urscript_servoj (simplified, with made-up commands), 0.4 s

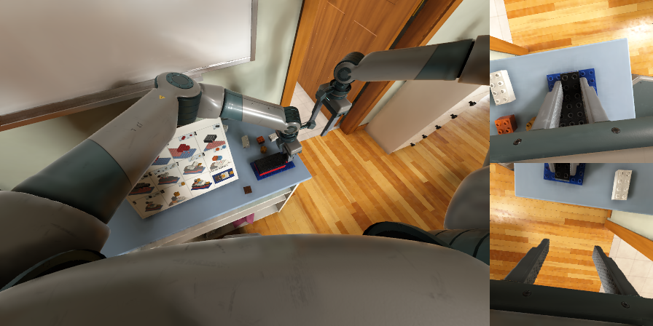R joints 98 51 -122 98 91 -64 -61, 598 -365 147, 0 0 -100, 96 28 0, 77. L joints 78 -11 -113 75 78 -56 19, 521 -236 45, 6 -21 -98, -96 -29 0, 30. Torso joints 779. Base. Head -5 61. Camera 119 -7 727, 49 -4 -87, -9 -100 0
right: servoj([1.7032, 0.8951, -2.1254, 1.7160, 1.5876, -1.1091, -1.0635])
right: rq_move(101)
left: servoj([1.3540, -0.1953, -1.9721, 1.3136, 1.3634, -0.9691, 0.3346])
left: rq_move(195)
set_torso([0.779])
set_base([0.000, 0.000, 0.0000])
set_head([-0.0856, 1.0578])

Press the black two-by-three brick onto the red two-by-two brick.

right: servoj([1.7111, 0.8982, -2.1247, 1.7252, 1.5874, -1.1151, -1.0581])
left: servoj([1.3726, -0.1932, -1.9861, 1.3320, 1.3744, -0.9584, 0.3485])
left: rq_move(165)
set_torso([0.777])
set_base([0.000, 0.000, -0.0002])
